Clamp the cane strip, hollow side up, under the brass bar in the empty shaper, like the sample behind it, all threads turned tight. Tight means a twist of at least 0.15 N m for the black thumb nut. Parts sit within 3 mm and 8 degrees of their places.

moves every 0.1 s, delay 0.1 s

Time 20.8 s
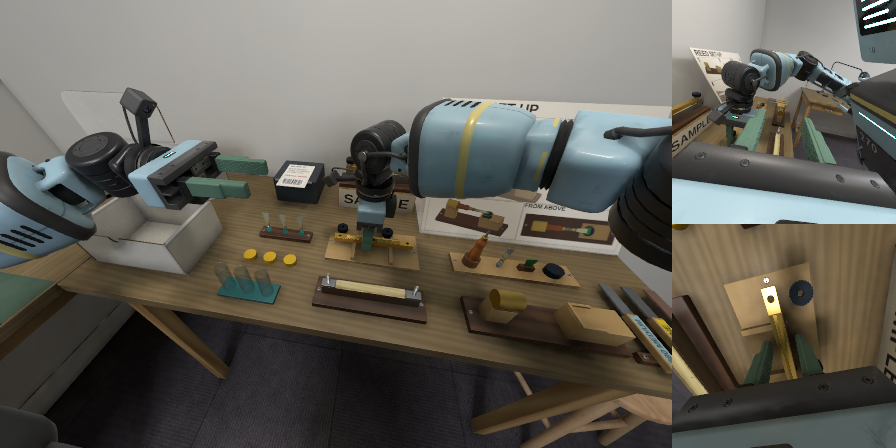C542 R518593335500600500516500599033e570523280 L475539313599500484484500401049e369556267

hold
hold
hold
R500496500
R500490499
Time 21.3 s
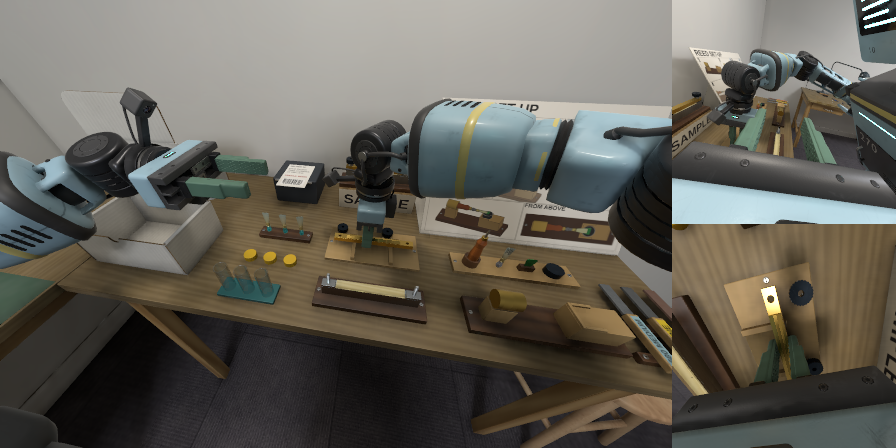C542 R518593335500600500516500599015e570523280 L475539313599500484484500401049e369556267

R500477497501500504500
R499464494502500508500
R498456489503500516500
R496454483504500525500
R496456480505500533500e563501478
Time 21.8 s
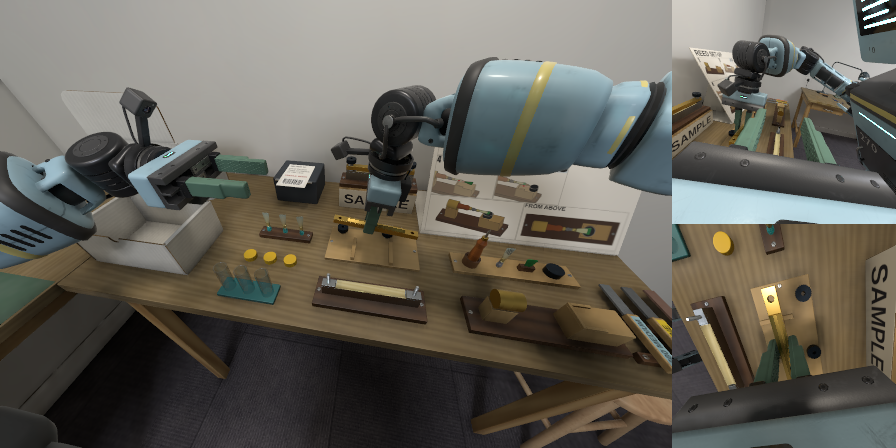C542 R517575330477597504517499599015e586517275 L475539313599500484484500401049e369556267

R496459479506500538500e566513474 L501500500
R496461478507500540500e564527472 L507500499
R496461477507499541500e557537471 L515500497e508509508
R497460477506499542500e548543471 L529500494e517518516
R498459477506500542500 L543501493e525523523
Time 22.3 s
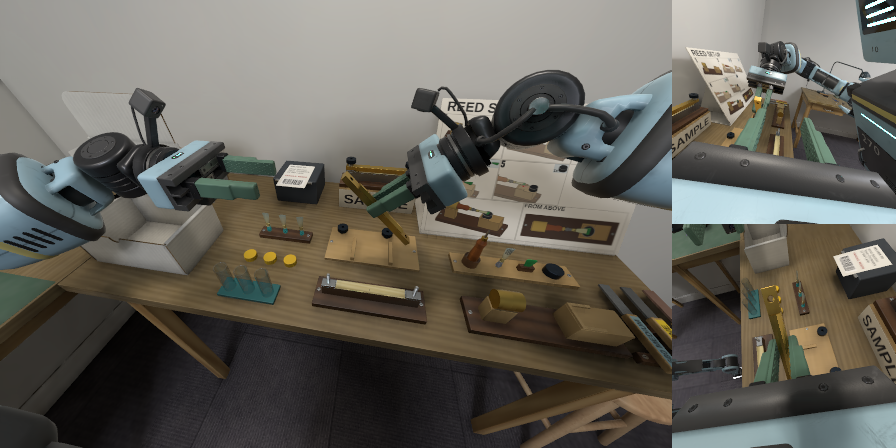C542 R515554318419557513516500599015e617531260 L482540312599500483483500401049e372560270

R501457477507500539500 L551500492e532523527
R503456475506500536500 L552499491e534516527
R503462478505500528500 L542499492e527506521
R503473483503500519500 L529499494e518500515
R501484491502500510500 L515500498e509499508
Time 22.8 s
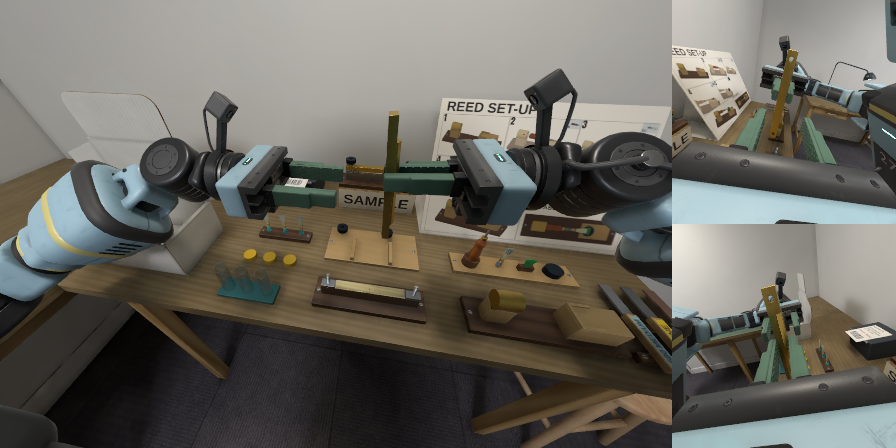C542 R516534307402504517517500599015e627551250 L505539308599500483483500401049e387566283

R500494497 Le503499503
L500500500
hold
L500500500500501500497
L503500499
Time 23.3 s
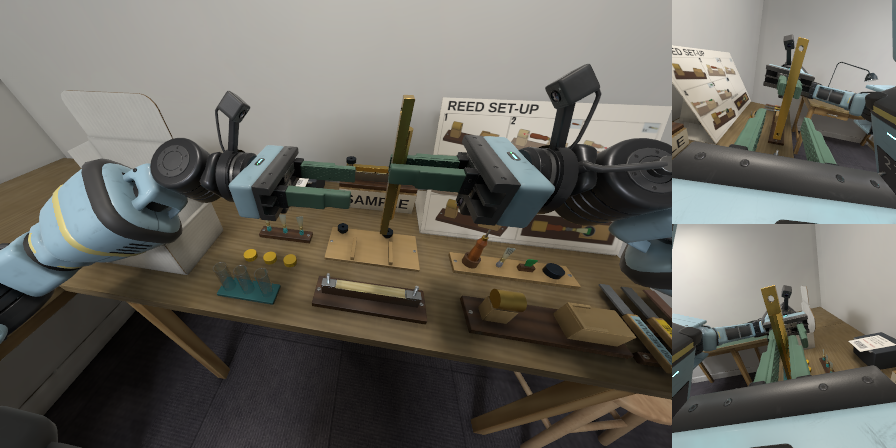C542 R516532306401500517517500599015e627553249 L506539307599500483483500401049e388566283

L508499498500500499491
L515498496
L521497495500500499497
L522497495e513493511
L520498496e512492510
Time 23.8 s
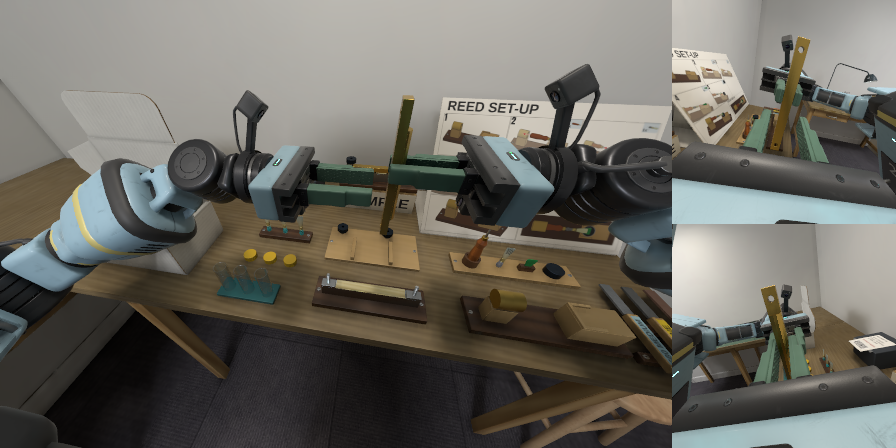C542 R516532306401501517517500599015e627552249 L515538305598499483483500402037e393565287

R500499499 L515499497
L510499498
R500499500500500501500 L505500500
hold
L500500499501500500500
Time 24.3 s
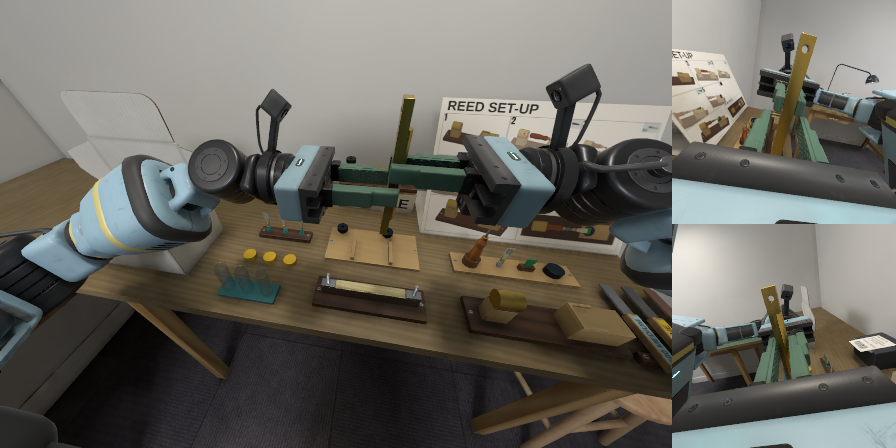C542 R516532306401500517517500599015e627553249 L520538305599499483483500401037e396564290

L500500499501500500463
hold
hold
hold
hold
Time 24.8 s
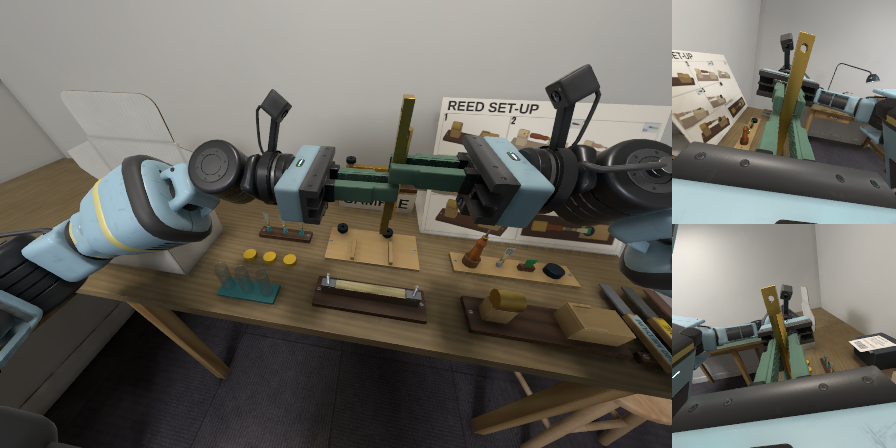C542 R516532306401500517517500599015e627553249 L520538305599499483483501401014e396564290

hold
R500500500500500500522
hold
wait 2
R502500499
R507500498
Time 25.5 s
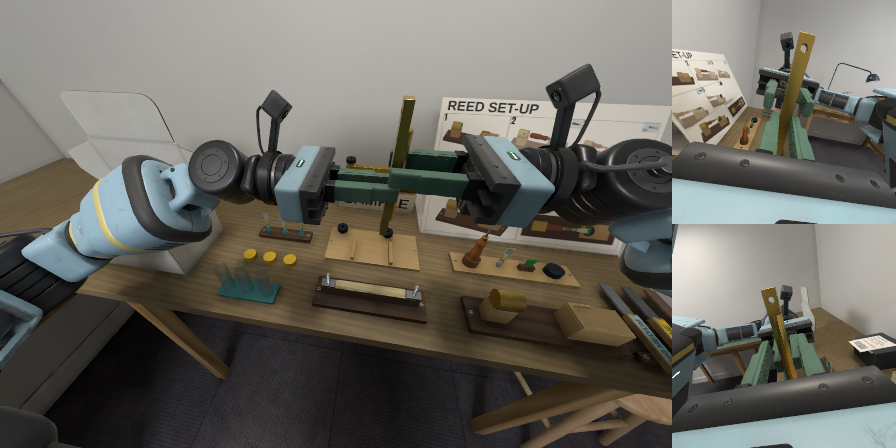C542 R516532306401500517517500599037e627553249 L520538305599499483483501401014e396564290

R517500497500500500504
R531501495
R543501492500500500503 L500500500500500501500
R553500490 L499504500501500506500
R558500490e519499460 L497510499502500513500
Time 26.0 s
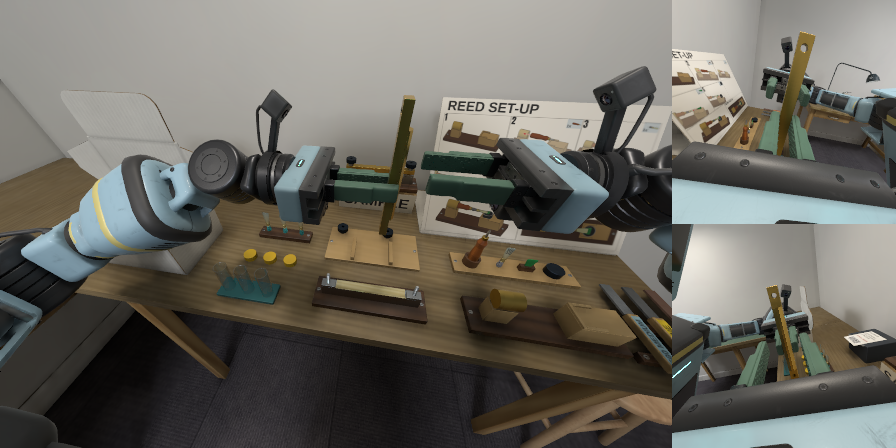C542 R531532303401500517517500599044e635556236 L520538305599501483483501401014e396562290

R560500490 L494517499503500522500
R560499490500499500505 L492522499505500528500
R557500490 L490525500505500532500
R551500491 L489527500505500534500e509453505
R539500493500500500500 L488527500506500535500e517454506
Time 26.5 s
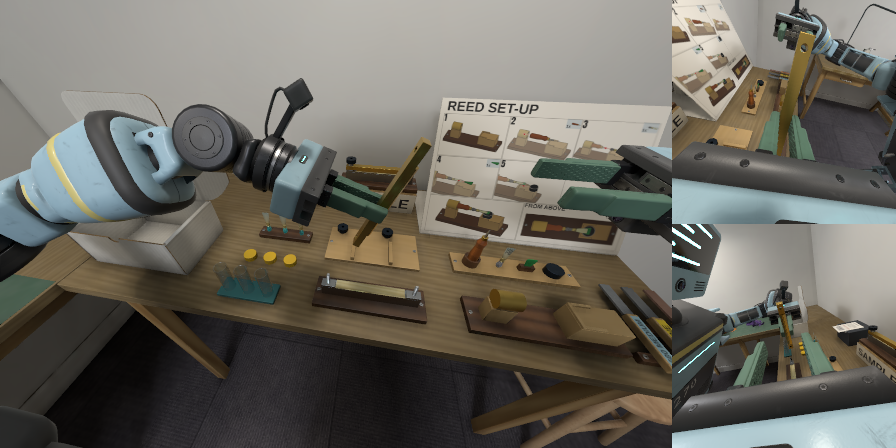C542 R562532298401500517517500599049e642553218 L515550305587547485483500401014e396539292

R525500495 L488526500506500536500e525458508
R511500498 L491525499506500536500e534460508
L495525498506500535500e543463508
L499524497506500534500e552467507
L502523496505500533500e558472505
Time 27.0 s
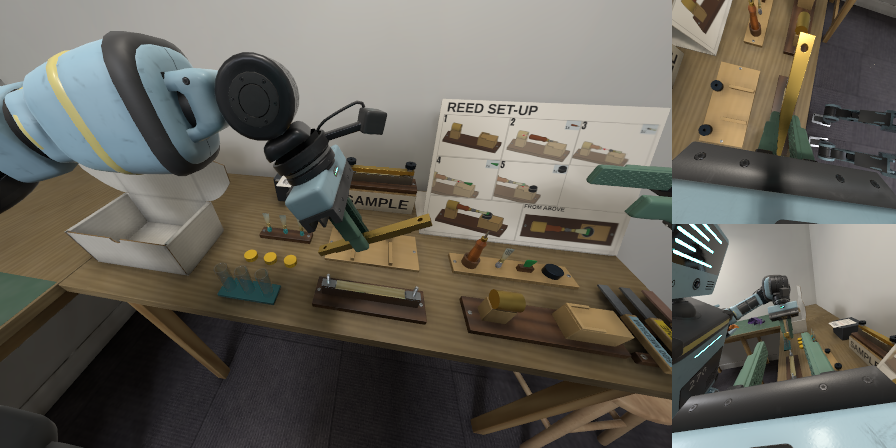C542 R571532297401500517517500599049e643552215 L511564304539592493484500401014e416519296

L503522496504500528500
L503523496503500521500
L501522498502500512500
L500520499501500506500
L500516500
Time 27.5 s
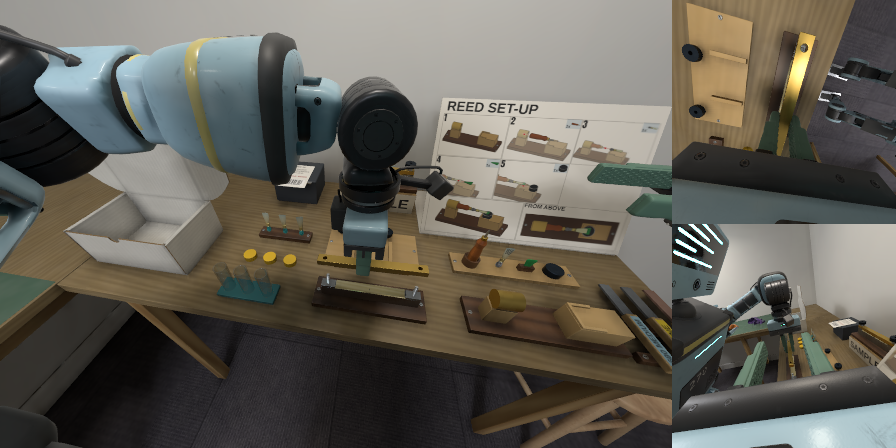C542 R571532297401500517517500599049e642552215 L511576303500600500485500401014e434516298

L501510499
L500504499
hold
L500499500
hold
